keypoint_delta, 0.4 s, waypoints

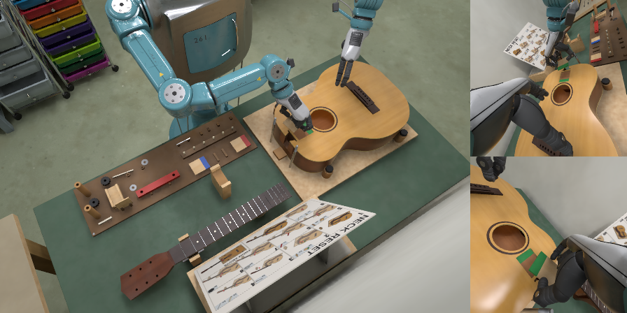R 194 929 587, 0 100 5, 70 3 -71, 28, tips 16 17 107, 16 77 108, 6 44 63. L 352 860 752, 0 100 0, 23 0 97, 96, tips 15 12 123, 21 -106 124, 4 -106 125. Base. Camera 1089, 0 89 45, 100 0 0

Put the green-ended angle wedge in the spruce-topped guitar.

R531538504521501490488500503t500505499i501495499m500500500 L500500500500500500500500500
